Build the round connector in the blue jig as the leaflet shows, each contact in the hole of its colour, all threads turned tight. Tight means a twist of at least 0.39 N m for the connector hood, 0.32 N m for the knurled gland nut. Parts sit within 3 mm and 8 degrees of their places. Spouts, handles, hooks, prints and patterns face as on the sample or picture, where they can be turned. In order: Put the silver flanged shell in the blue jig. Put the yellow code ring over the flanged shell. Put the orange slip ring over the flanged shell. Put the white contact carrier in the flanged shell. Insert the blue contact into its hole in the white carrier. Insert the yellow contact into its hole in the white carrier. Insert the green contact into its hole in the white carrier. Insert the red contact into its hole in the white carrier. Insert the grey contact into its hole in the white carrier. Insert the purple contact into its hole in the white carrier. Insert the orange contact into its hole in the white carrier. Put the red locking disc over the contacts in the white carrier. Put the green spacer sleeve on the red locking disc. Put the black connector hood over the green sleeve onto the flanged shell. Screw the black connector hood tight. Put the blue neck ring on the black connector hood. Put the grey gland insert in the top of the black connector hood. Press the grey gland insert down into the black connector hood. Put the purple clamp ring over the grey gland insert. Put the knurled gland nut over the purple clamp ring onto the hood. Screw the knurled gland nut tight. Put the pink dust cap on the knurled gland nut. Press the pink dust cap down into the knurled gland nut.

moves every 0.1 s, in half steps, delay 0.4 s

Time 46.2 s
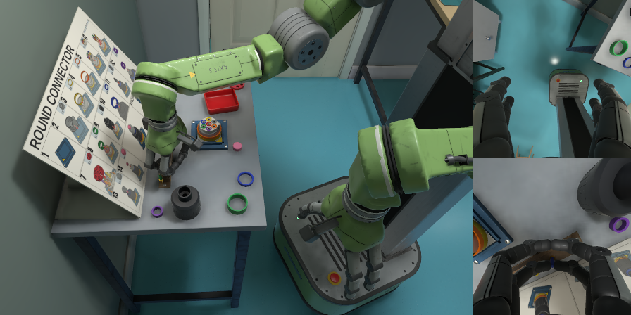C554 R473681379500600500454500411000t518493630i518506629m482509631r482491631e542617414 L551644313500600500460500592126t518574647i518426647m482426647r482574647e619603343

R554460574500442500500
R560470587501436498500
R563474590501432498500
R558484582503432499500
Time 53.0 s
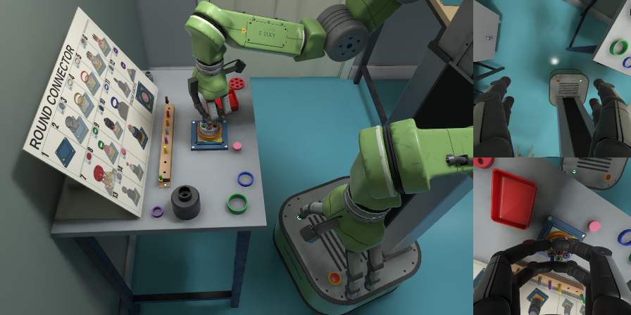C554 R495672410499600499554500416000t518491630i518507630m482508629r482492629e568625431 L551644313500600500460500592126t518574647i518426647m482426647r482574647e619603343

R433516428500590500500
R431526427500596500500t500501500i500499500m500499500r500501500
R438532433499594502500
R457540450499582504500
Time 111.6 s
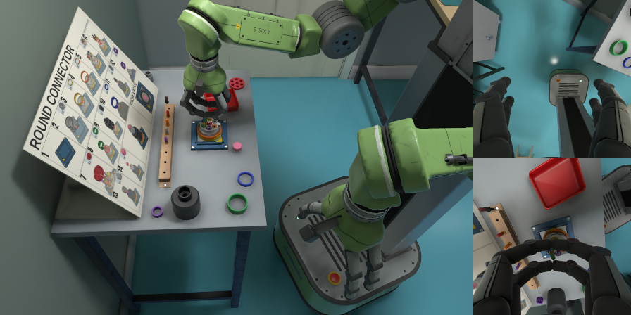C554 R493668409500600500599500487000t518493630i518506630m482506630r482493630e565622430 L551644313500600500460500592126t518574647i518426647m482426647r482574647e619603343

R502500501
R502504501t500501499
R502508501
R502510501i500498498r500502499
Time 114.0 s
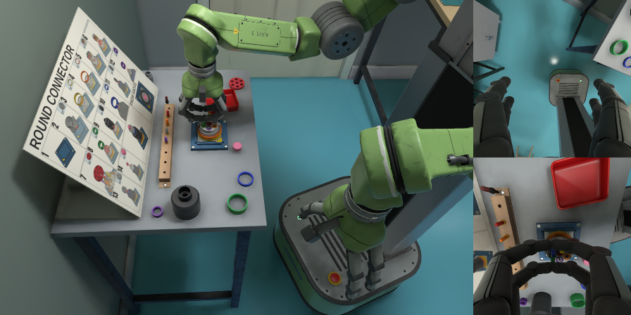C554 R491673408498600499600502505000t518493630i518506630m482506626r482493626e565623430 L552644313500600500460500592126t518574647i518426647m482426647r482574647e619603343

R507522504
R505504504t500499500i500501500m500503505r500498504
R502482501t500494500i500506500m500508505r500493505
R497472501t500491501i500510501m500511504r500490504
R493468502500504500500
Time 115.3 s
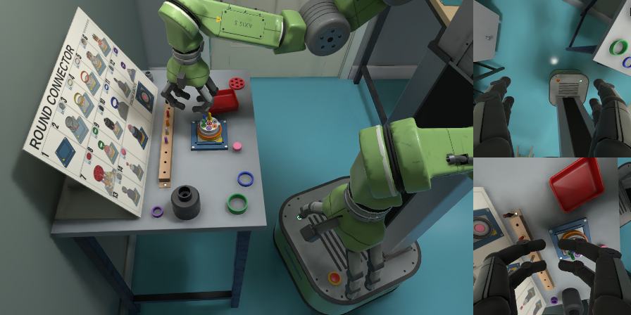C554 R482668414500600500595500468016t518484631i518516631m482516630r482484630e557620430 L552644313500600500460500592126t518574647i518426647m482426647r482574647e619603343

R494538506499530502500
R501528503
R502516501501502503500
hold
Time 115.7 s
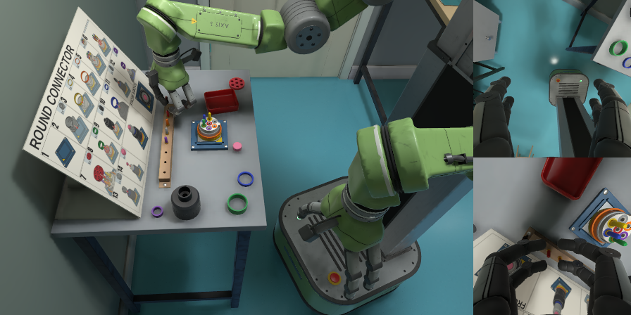C554 R471676420501600500563500423014t518485631i518515631m482516631r482484631e547620430 L551644313500600500460500592126t518574647i518426647m482426647r482574647e619603343

hold
hold
hold
Rt500505500i500495500m500495500r500505500
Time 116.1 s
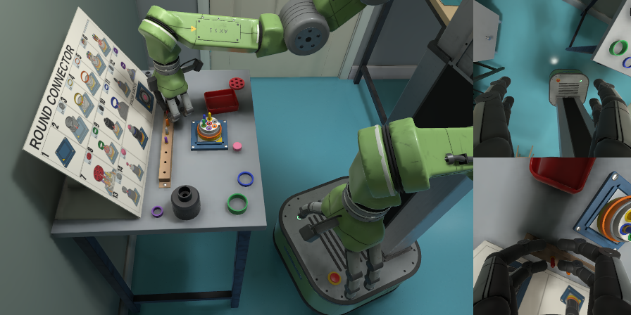C554 R471681420500600500556500417014t518485631i518515631m482515631r482485631e547621431 L551644313500600500460500592126t518574647i518426647m482426647r482574647e619603343

R503500499
Ri500495500m500495500r500505500
Rt500504500i500495500m500495500r500505500
Ri500495500m500495500r500505500
Rt500504500i500495500m500500499r500500499
Rt500504500i500496500m500500499r500500499
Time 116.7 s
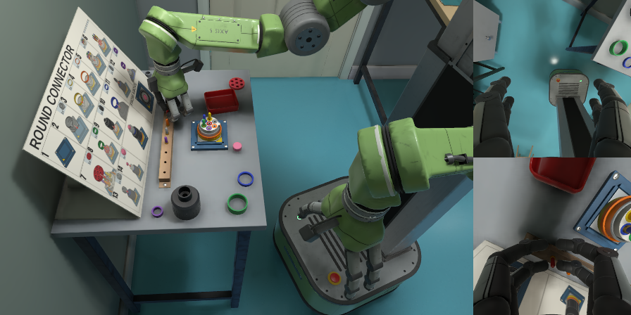C554 R471681420500600500556500417007t518489631i518512631m482512631r482488631e547621431 L551644313500600500460500592126t518574647i518426647m482426647r482574647e619603343

Rt500500499i500498499m500496498r500504498
Rt500500498i500497497m500494498r500506498
hold
Ri500498498
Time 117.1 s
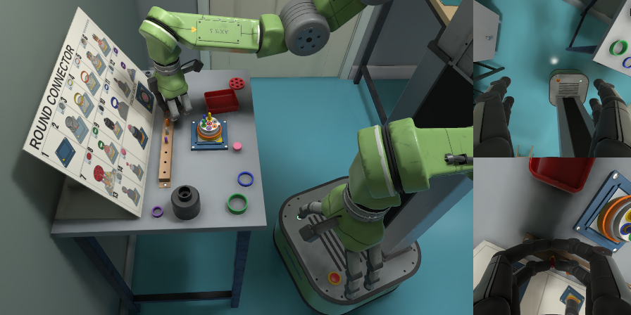C554 R471681420500600500556500417000t518493631i518507631m482510631r482490631e547621431 L551644313500600500460500592126t518574647i518426647m482426647r482574647e619603343

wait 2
R502484501
R504468499
R512452495
R524444491
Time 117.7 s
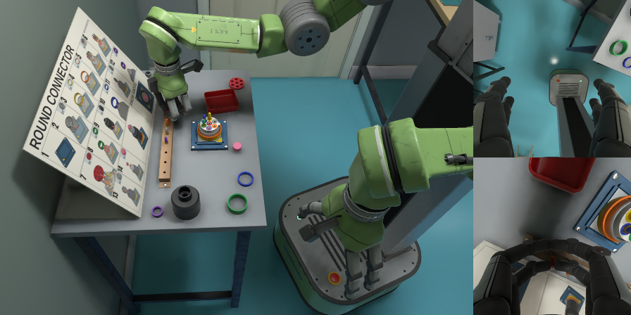C554 R471681420500600500556500417000t518492630i518505630m482509631r482491631e547621431 L551644313500600500460500592126t518574647i518426647m482426647r482574647e619603343

R548442482
R570446472
R582454468499502497500
R583462466
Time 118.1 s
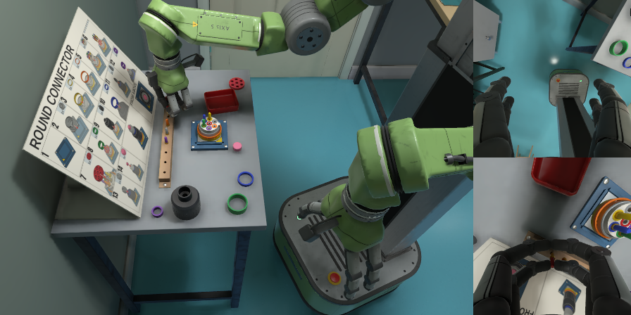C554 R472676420499600500556501417000t518492630i518506630m482509631r482491631e548621431 L551644313500600500460500592126t518574647i518426647m482426647r482574647e619603343

R575476470501502498500
R563494474
R544518483499502497500
R522536490
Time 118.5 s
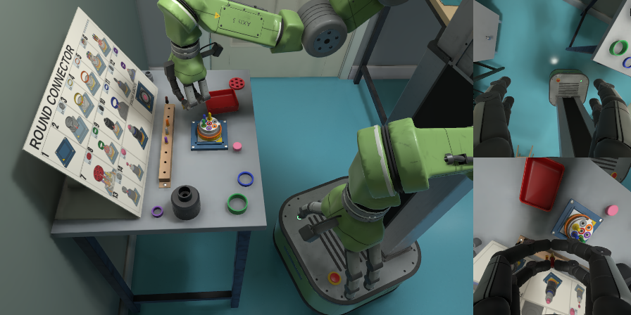C554 R485664414499600500556500417000t518492630i518506630m482509631r482491631e558621430 L551644313500600500460500592126t518574647i518426647m482426647r482574647e619603343

R509538497
R503528499500500500500
R502516501
hold
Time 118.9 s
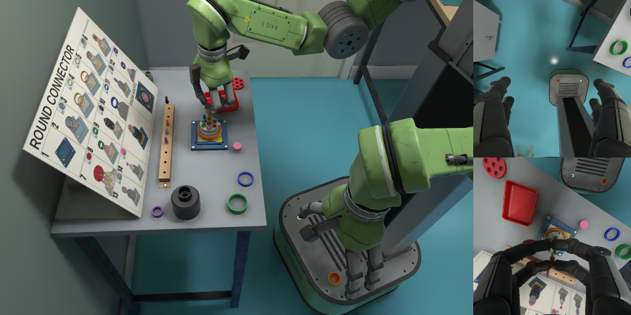C554 R498663409499600500555500416000t518492630i518506630m482509631r482491631e568623431 L552644313500600500460500592126t518574647i518426647m482426647r482574647e619603343

hold
hold
R502500501
hold
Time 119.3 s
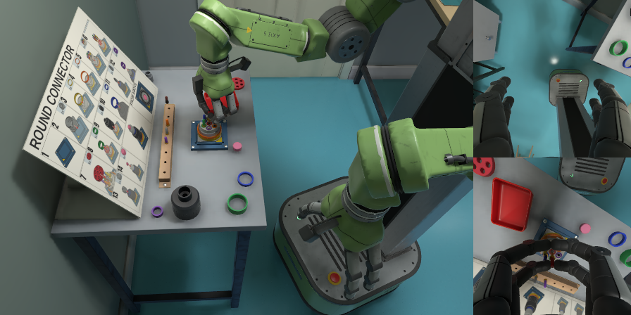C554 R499669408500600500554500416000t518492630i518506630m482509631r482491631e570626431 L551644313500600500460500592126t518574647i518426647m482426647r482574647e619603343

hold
hold
R500502500
R500506500
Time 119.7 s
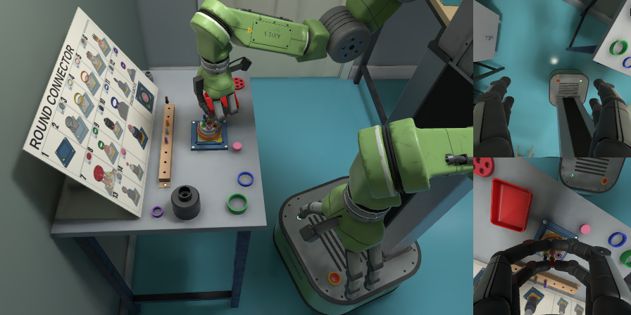C554 R499669408500600500554500416000t518492630i518506630m482509631r482491631e570626431 L551644313500600500460500592126t518574647i518426647m482426647r482574647e619603343

R500510500
R502510501
R502508501
R502508501
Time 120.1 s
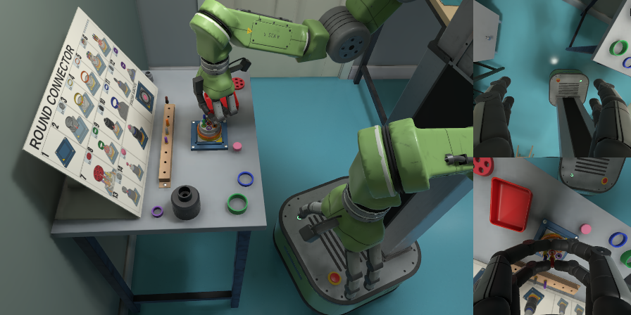C554 R499670408500600500554500416000t518492630i518506630m482509631r482491631e570626431 L551644313500600500460500592126t518574647i518426647m482426647r482574647e619603343

hold
Rr500504499
hold
hold
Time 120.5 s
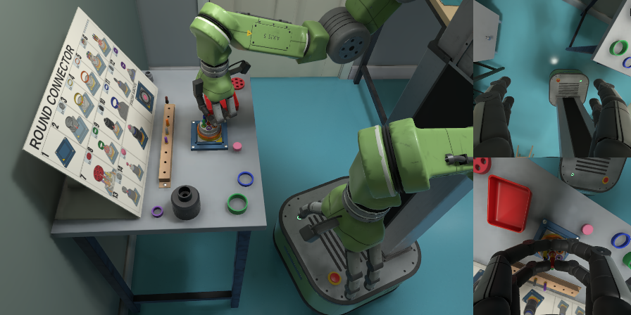C554 R498671408500600500554500416000t518492630i518506630m482509631r482491630e570626431 L552644313500600500460500592126t518574647i518426647m482426647r482574647e619603343

Rm500496498
Rt500499500i500501499m500498498r500501499
R504502501t500496500i500505500m500502499r500497500
R502500501t500494501i500508501m500504500r500495501
R502492501i500508501m500504500r500495501
R502484501i500505501m500504501r500494502
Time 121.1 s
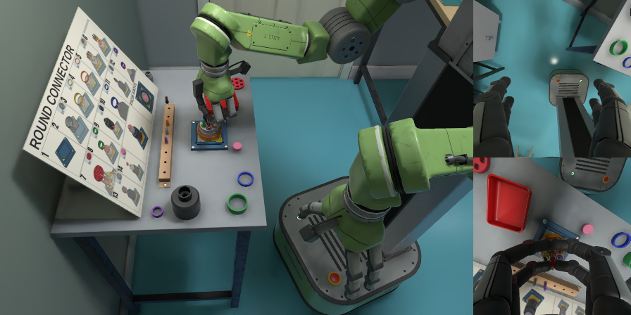C554 R498672408499600500554500416000t518492630i518506630m482510631r482491630e570627431 L551644313500600500460500592126t518574647i518426647m482426647r482574647e619603343

R502476501m500502500r500497501
R503474499t500499500r500499500
R503482499
hold
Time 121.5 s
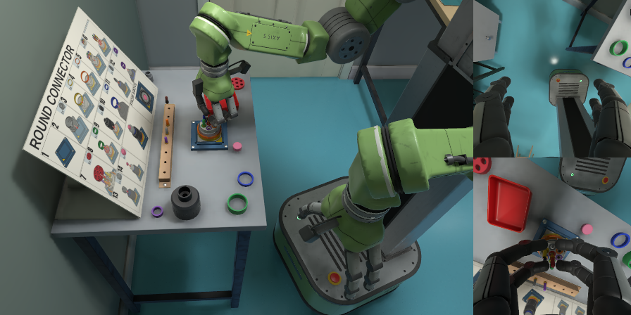C554 R499671408500600500554500416011t518487631i518513630m482513631r482487630e570626431 L551644313500600500460500592126t518574647i518426647m482426647r482574647e619603343

hold
hold
hold
R502500501t500503500i500497500m500497500r500503500
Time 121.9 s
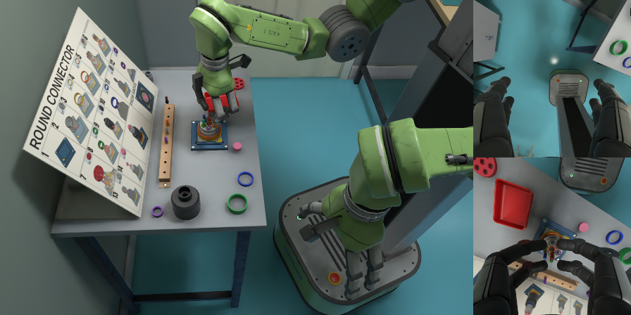C554 R499667408500600500554500416013t518486631i518514631m482515631r482485630e569625431 L551644313500600500460500592126t518574647i518426647m482426647r482574647e619603343

R502502501t500505500i500495500m500495500r500505500
Rt500505500i500495500m500495500
Rt500504500i500495500m500495500r500505500
Rt500504500i500495500m500495500r500505500
Ri500495500m500495500r500505500
Rt500504500m500496500r500505500
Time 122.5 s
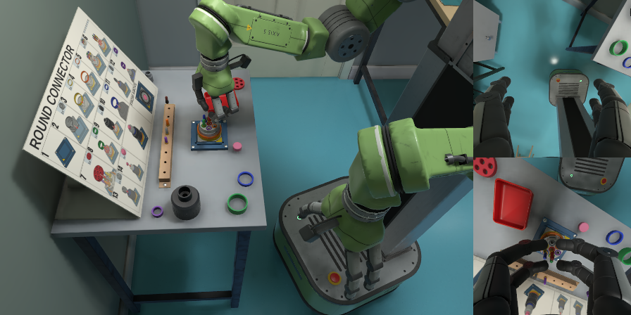C554 R499667408500600500554500416008t518488631i518512631m482513631r482487630e569625431 L551644313500600500460500592126t518574647i518426647m482426647r482574647e619603343

Rt500502499i500496498m500496498r500504498
Rt500504497i500492496m500493496r500507496
Rt500502498i500495497m500495497r500504497
R502500501
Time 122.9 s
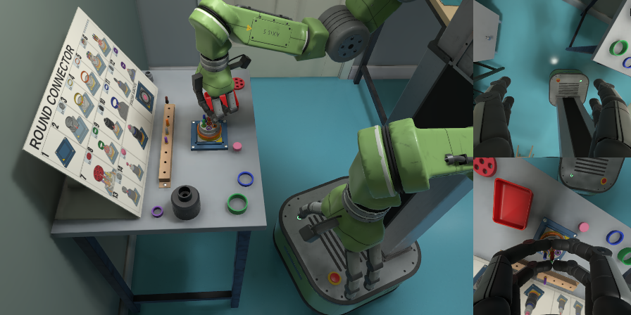C554 R498667408500600500554500416000t518493631i518507631m482507631r482493631e569625431 L551644313500600500460500592126t518574647i518426647m482426647r482574647e619603343

R504504501m500496498
R504510501i500497498r500503498
R504514501
R503518503t500502499m500497498
R503520503
R503522503t500501499r500503499
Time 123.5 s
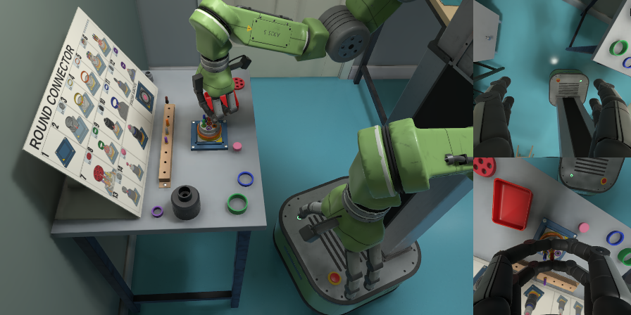C554 R499668408500600500554500416000t518493631i518505631m482506631r482494631e570625431 L551644313500600500460500592126t518574647i518426647m482426647r482574647e619603343

R503524503i500497498
R505524504
R507526504m500498500r500502500
R507530504r500502501
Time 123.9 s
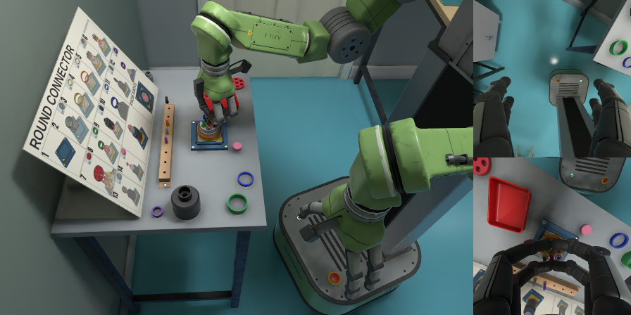C554 R499671408500600500554500416000t518493631i518506631m482506630r482494630e570626431 L552644313500600500460500592126t518574647i518426647m482426647r482574647e619603343

hold
hold
Ri500498498
hold
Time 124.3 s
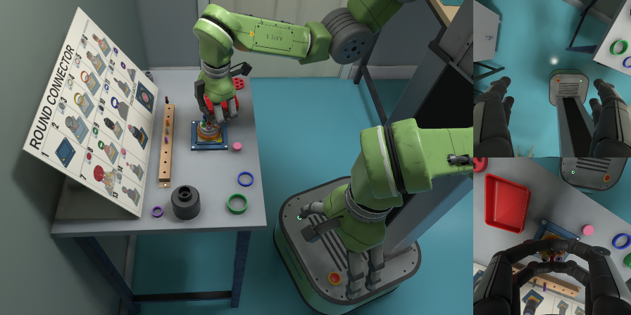C554 R499673408498600499554500416000t518493631i518505631m482506627r482493627e571627431 L552644313500600500460500592126t518574647i518426647m482426647r482574647e619603343

R507522504r500502503
R504504501t500499499i500501499m500500504r500499504
R502484501t500494500i500507500m500506504r500494504
R497472501t500491500i500510500m500510503r500490503
R494466500501496498500i500509501
R480472498500492500500r500495501
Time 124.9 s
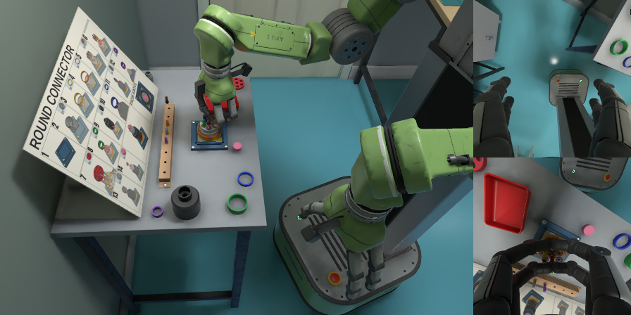C554 R499673408498600499554500416000t518493630i518506630m482507626r482494626e572627432 L552644313500600500460500592126t518574647i518426647m482426647r482574647e619603343

R461484498502492501500t500499500
R435500494500492500500
R418516492500490500500t500501500
R414528493500490500500i500499500m500499500r500501500
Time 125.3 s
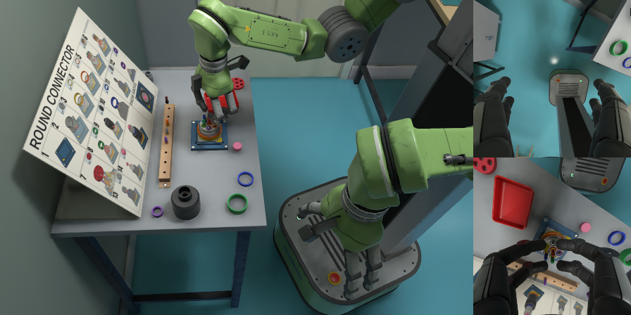C554 R497667408500600500556500417015t518484630i518515630m482515630r482485630e569625431 L551644313500600500460500592126t518574647i518426647m482426647r482574647e619603343

R420538493499490502500
R442544496499492502500
R467544498
R487538500499498504500
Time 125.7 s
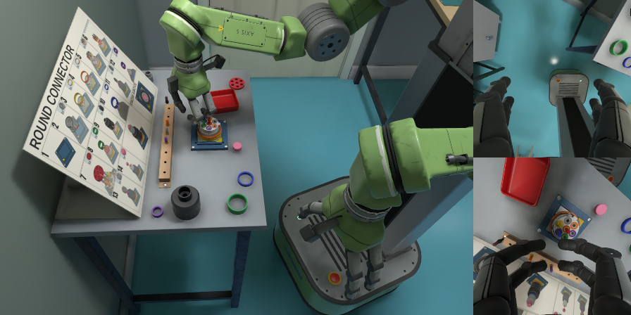C554 R483669407501600500562500421016t518484630i518516631m482516630r482484631e557622428 L551644313500600500460500592126t518574647i518426647m482426647r482574647e619603343

R500528500
R502514501
R502504501
hold
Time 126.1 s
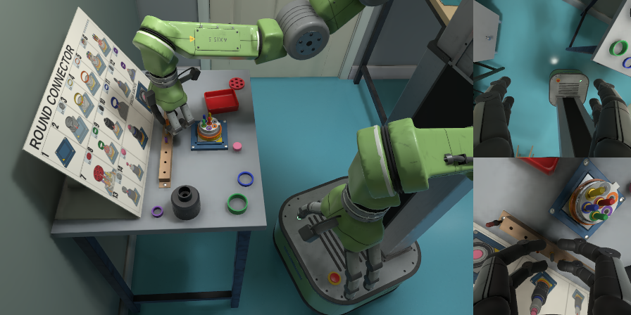C554 R471678406501600500565499424014t518485630i518515631m482515630r482485630e546620425 L551644313500600500460500592126t518574647i518426647m482426647r482574647e619603343

R502500501
hold
hold
hold
Rt500505500i500495500m500496500r500505500
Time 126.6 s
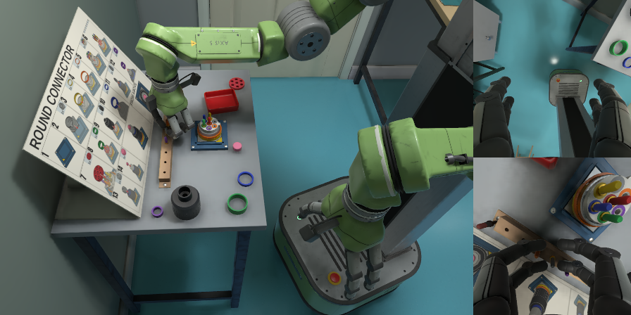C554 R471681406500600500566500425014t518485630i518515631m482515630r482485630e546620426 L551644313500600500460500592126t518574647i518426647m482426647r482574647e619603343

R503500499
Ri500495500m500495500r500505500
Rt500503500i500495500m500495500r500505500
Rt500503500i500495500m500495500r500505500
Rt500503500i500495500m500501500r500500499
R502498501t500504500r500499499
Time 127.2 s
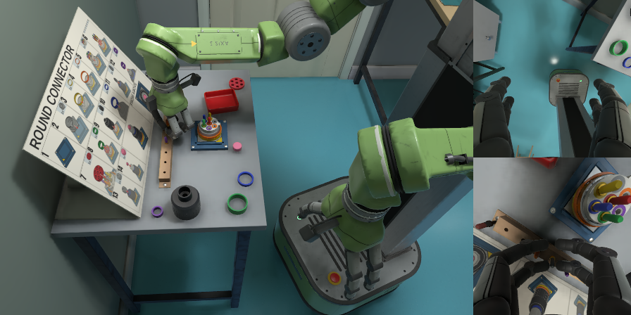C554 R472681406500600500566500425006t518489630i518511631m482512630r482489631e546621426 L551644313500600500460500592126t518574647i518426647m482426647r482574647e619603343

Rt500504500m500501499
Rt500500499i500498498m500496499r500504499
Rt500500498i500496497m500495498r500505498
Rt500501498m500495498r500505498
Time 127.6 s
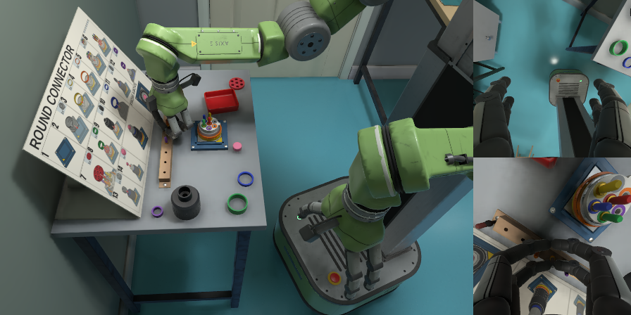C554 R471681406500600500566500425000t518492631i518506631m482511631r482490631e546621426 L551644313500600500460500592126t518574647i518426647m482426647r482574647e619603343

Ri500496498
hold
R502492501
R502478501
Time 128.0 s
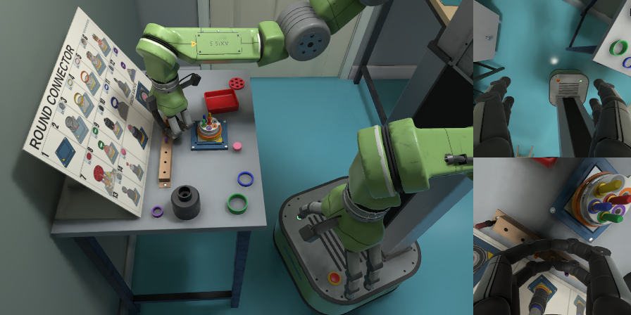C554 R471681406500600500566500425000t518492630i518505630m482510631r482491630e546621426 L551644313500600500460500592126t518574647i518426647m482426647r482574647e619603343

R508460501
R518446504500502500500
R540442507500506500500
R566444511501508498500
R584450513501508498500
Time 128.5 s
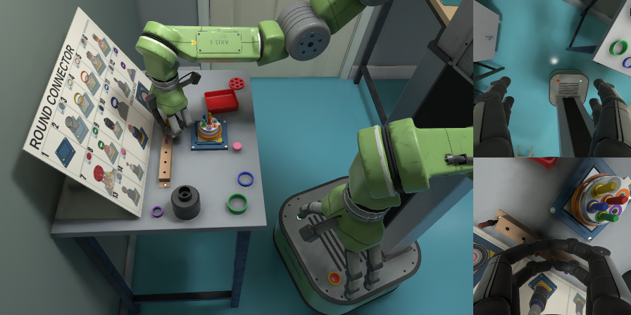C554 R471679406500600500566500425000t518493630i518505630m482510630r482491630e546620426 L551644313500600500460500592126t518574647i518426647m482426647r482574647e619603343

R591456513501506498500
R587470511501506498500
R577486510501508498500t500501499
R558506508501508498500i500497498e553500513 Le498502499
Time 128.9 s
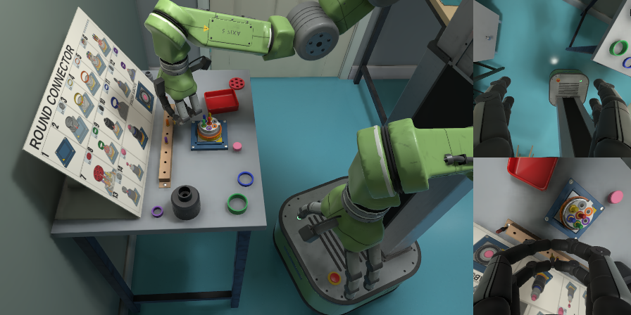C554 R479668407499600500563500422000t518493630i518505630m482510630r482491630e553621427 L551644313500600500460500592126t518574647i518426647m482426647r482574647e619603343

R536530505501508498500
R518540504501508498500
R506534502i500498499
R502522501500504500500
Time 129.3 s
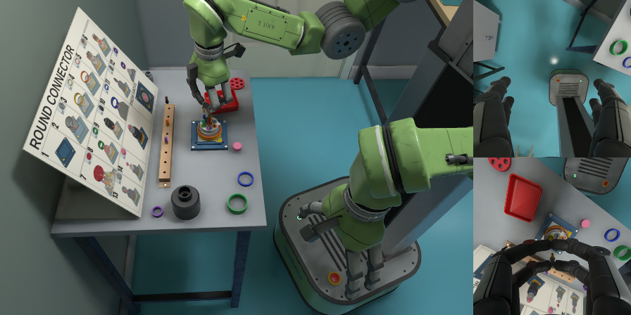C554 R497661409499600500559500419000t518492630i518505630m482510630r482491630e568623431 L552644313500600500460500592126t518574647i518426647m482426647r482574647e619603343

R504510501500502500500
R504502501
hold
hold
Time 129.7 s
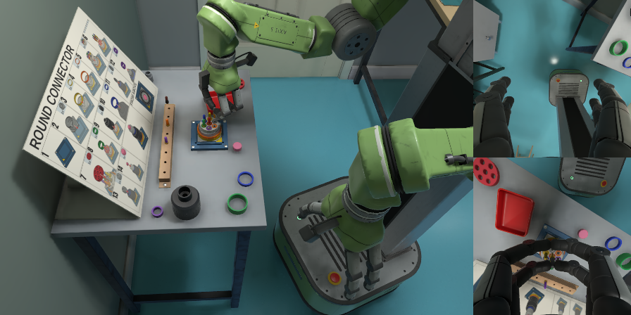C554 R502668410500600500555500416000t518492630i518505630m482510630r482491630e573625432 L551644313500600500460500592126t518574647i518426647m482426647r482574647e619604342

Rt500501500
hold
hold
R502502501t500501499
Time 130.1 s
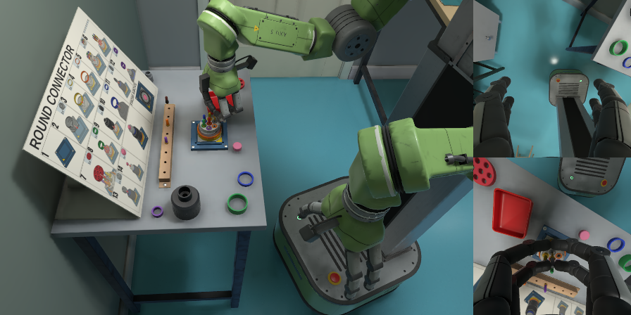C554 R502669410500600500554500416000t518492630i518505630m482510630r482491630e574626432 L551644313500600500460500592126t518574647i518426647m482426647r482574647e619604343

R502506501
R502510501
R500512500
R500510500
R502508501r500504499
Rm500496499
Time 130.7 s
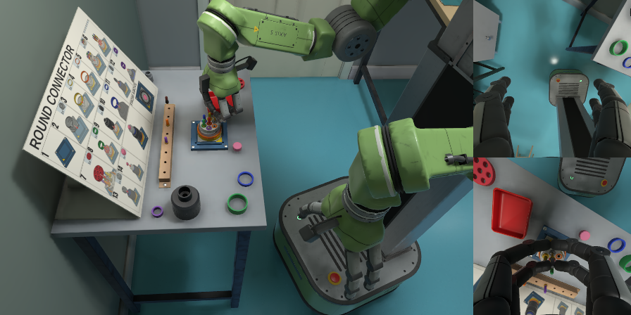C554 R502670410500600500554500416000t518492630i518505630m482510630r482491630e574626432 L551644313500600500460500592126t518574647i518426647m482426647r482574647e619604343

hold
hold
Ri500499499m500496499r500503500
R504504501t500498500i500503499m500499499r500499500
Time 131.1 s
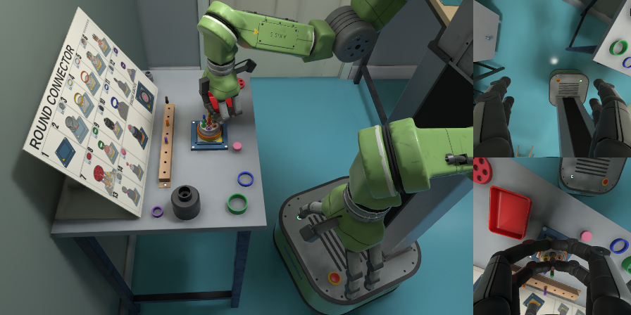C554 R502672410499600500554500416000t518492630i518505630m482510630r482491629e574626432 L552644313500600500460500592126t518574647i518426647m482426647r482574647e619604343

R504502501t500494500i500508500m500503499r500495501
R503498503t500494501i500509501m500504500r500494502
R501492503i500507501m500504500r500494502
R502484501r500495502
R503476499
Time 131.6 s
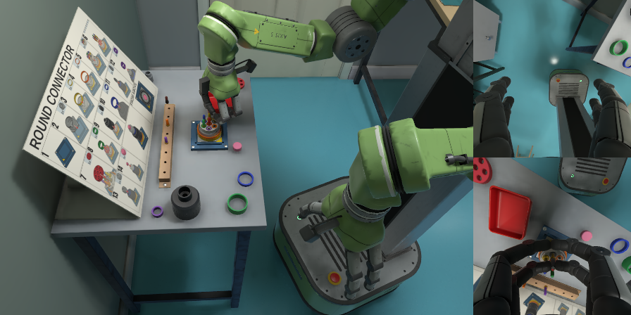C554 R502672410499600500554500416000t518492630i518506630m482510631r482491629e574626432 L551644313500600500460500592126t518574647i518426647m482426647r482574647e619604343

R501474498r500499500
R501484498r500501500
hold
hold
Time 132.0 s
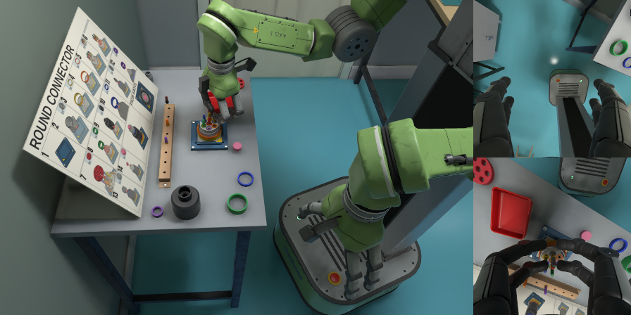C554 R502670410500600500554500416012t518486631i518514631m482514630r482486631e574626432 L551644313500600500460500592126t518574647i518426647m482426647r482574647e619604343

R502498501
hold
R502500501t500505500i500495500m500495500r500505500
R502502501
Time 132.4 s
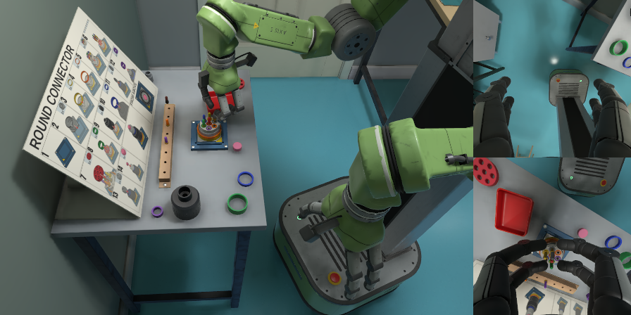C554 R502667410500600500554500416013t518485631i518514631m482515630r482486631e573625432 L551644313500600500460500592126t518574647i518426647m482426647r482574647e619604343

Rt500505500i500495500r500505500
R502500501t500504500i500495500m500495500r500505500
Rt500504500i500495500m500495500r500505500
Ri500495500m500495500r500505500
Rt500500499i500499499m500499499r500501499
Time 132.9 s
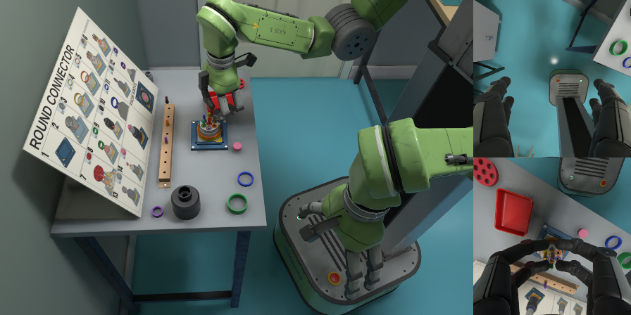C554 R502667410500600500554500416005t518490631i518511631m482511630r482489631e573625432 L551644313500600500460500592126t518574647i518426647m482426647r482574647e619604343

Rt500505496i500491494m500491495r500509494
Rt500503498i500496497m500496498r500505497
Rt500502499r500504498
Ri500497499
R502502501
R504506499
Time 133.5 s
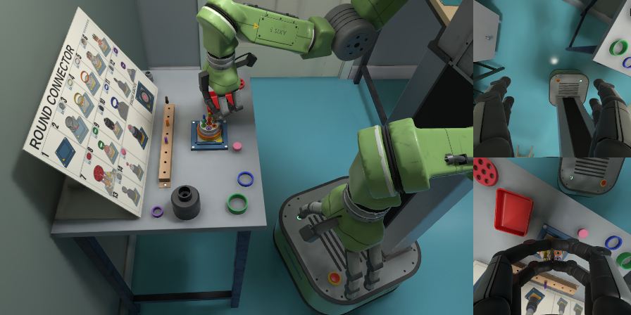C554 R502667410500600500554500416000t518493630i518506630m482506630r482494631e573625432 L551644313500600500460500592126t518574647i518426647m482426647r482574647e619604343

R504512501m500498498r500503498
R503516503
R503518503i500497498
R503520503t500501499
R503520503r500502499
R502520501i500498499
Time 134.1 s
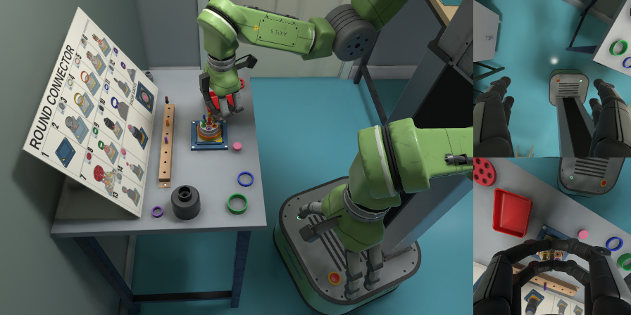C554 R502669410500600500554500416000t518493630i518506630m482507630r482494630e573625432 L551644313500600500460500592126t518574647i518426647m482426647r482574647e619604343

R506524502m500498500
R507528504
R505528504r500502502
hold
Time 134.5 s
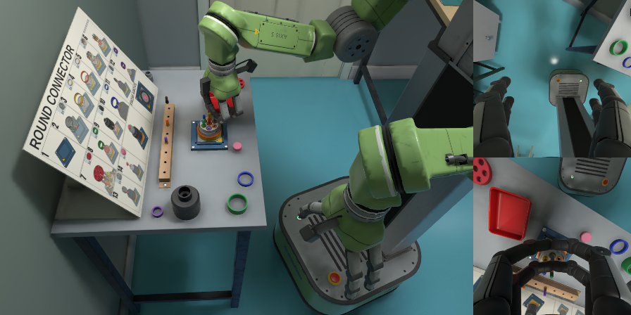C554 R502672410499600500554500416000t518493630i518506630m482507629r482495629e574626432 L552644313500600500460500592126t518574647i518426647m482426647r482574647e619604343

Rm500498503
R507526504
hold
R505514504t500500499i500499499m500499503r500501503
